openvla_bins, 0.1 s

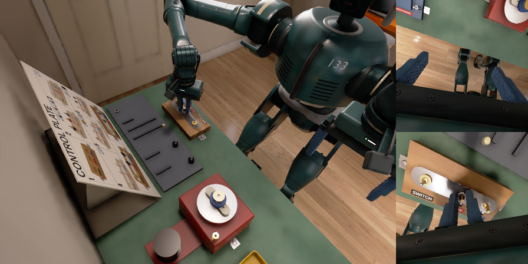R -47 -80 872, -5 63 78, -96 -23 13, 15. L 258 68 452, -5 63 78, -67 -60 44, 110. Base. Camera 678, 5 -63 -78

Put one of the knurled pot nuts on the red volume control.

128 129 129 128 128 128 0 128 128 128 128 128 128 255 128 128 128
